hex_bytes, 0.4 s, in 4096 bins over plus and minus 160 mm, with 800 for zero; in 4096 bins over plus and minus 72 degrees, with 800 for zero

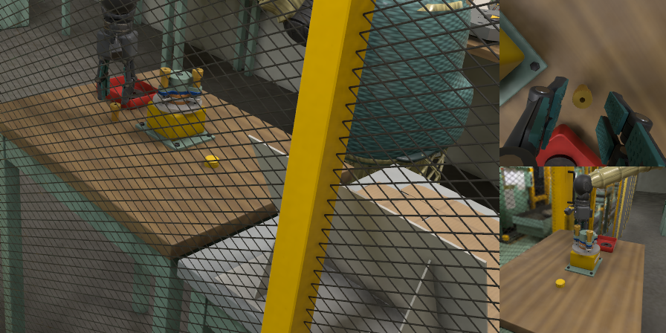R -239 654 1560, 0 100 -1, -98 0 18, 44. Camera 726, 5 46 89, 99 -12 0

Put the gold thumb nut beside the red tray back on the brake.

80B7F48D08008008009AA
